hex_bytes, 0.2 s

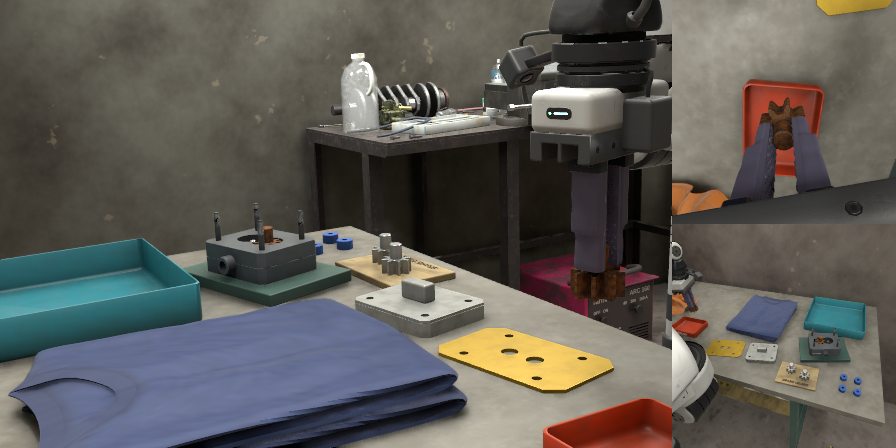R 184 169 620, -1 100 0, 72 0 70, 15. Base. Camera 328, -1 22 98, 100 6 0

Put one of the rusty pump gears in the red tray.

5BE7798698027F7802FFF800800800
